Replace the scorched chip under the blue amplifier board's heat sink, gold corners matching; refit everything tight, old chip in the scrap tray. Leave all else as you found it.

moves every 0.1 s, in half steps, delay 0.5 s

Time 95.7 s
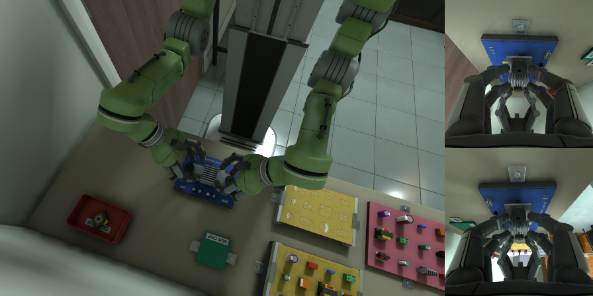C566 R489651301552584484530500595029t518477646i518522647m482523646r482477647e484611382 L511651294448584517470500405029t518523647i518477647m482478647r482523647e577611352

Rt500511500i500489500m500489500r500511500 Lt500489500i500511500m500511500r500489500
Rt500504499i500493498m500494499r500507498 Lt500491497i500512496m500512496r500488496
Rt500514494i500479490m500481492r500520491 Lt501480490i500528486m500526487r500474487
Rt500525486i500462477m500468480r500532480 L499500503t501470482i500543472m500536475r500464475
Rt500532481i500456470m500464474r500536474 Lt500468481i500544471m500531478r500469478
R500498500500506500500i500457472m500472481r500528481 L501498502500506500500t500466481i500546470m500530480r500470480
R500498500500518500500t500534481i500455470m500470480r500529480 L502498503500518500500
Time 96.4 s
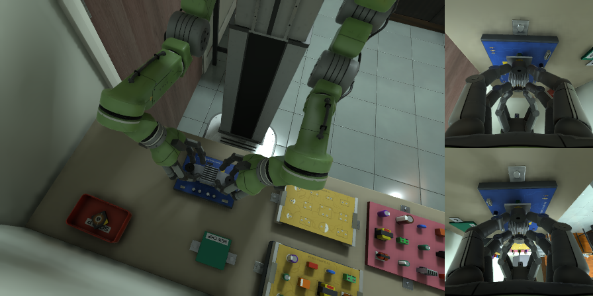C566 R489651301552584484530500595023t518481648i518519648m482515646r482485647e484611382 L511651294448584517470500405022t518519648i518480648m482486646r482514646e577611352

R498498501500532500500t500533482r500529481 L502498503498532501500
R498498501500546500500i500454470 L503498505498546501500
R497498502501554502500 L502498506500554500500t499470483i500544472m500527482r500472482
R497496502499558503500 L502498506500556500500t498475488i501537479m500521488r500479488
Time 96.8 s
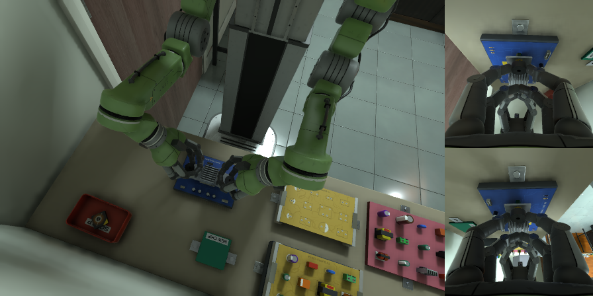C566 R489651301552584484530500595020t518482646i518518646m482505640r482496640e484611383 L511651294448584517470500405020t519517646i518482646m482496640r482505640e577611352

R497496502498552501500t502534481i500456472r500529479 L502500506500552500500t498472486i501541475m500524485r500475485
R497496502500542500500 L502498506499542498500t498470484i501545470m500528481r500471481
R497496502500528500500i499458473 L502498506499526498500t498468483i501547468m500530479r500469479
L503498505500512500500i501547468
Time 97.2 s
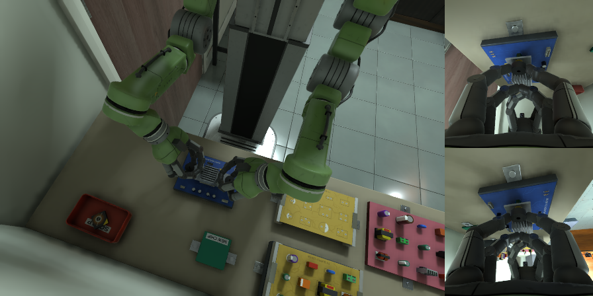C566 R489651300545584469558499582019t517482646i518516645m482505641r482496641e487613391 L512651295455584532442500419019t520517645i518482647m482496641r482505641e573608344

Li501547468
R499496503500504500500 Li501547468
Rt502535479i499457473 Li502547468
Ri499457473 L503500505499506498500i502547468
